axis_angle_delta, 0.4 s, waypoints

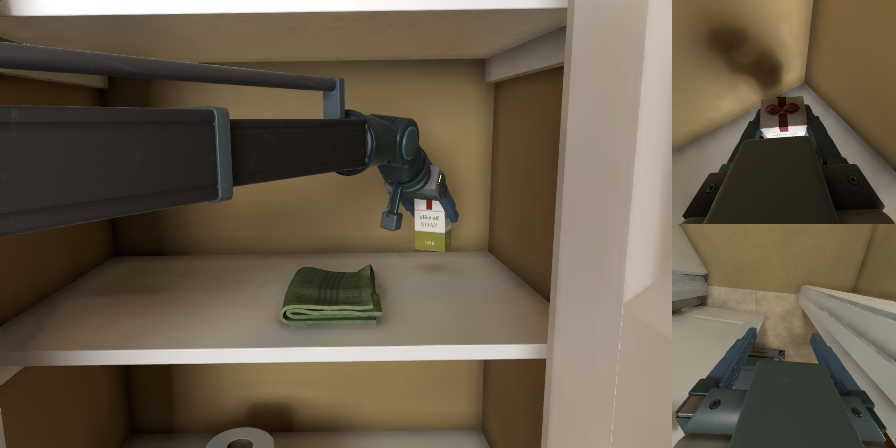R 793 -169 803, 0 0 -100, 0 -100 0, 80. L 598 1036 910, 40 73 -55, 88 -48 0, 52. Camera 432 131 1065, 0 98 -18, 100 0 -1

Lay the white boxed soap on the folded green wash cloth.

right position: 0.0 0.0 0.0; rotation: 0.75 -0.66 0.01 0.1
left position: -11.1 -9.7 2.6; rotation: 0.29 -0.10 0.95 22.8; gripper: 5.0
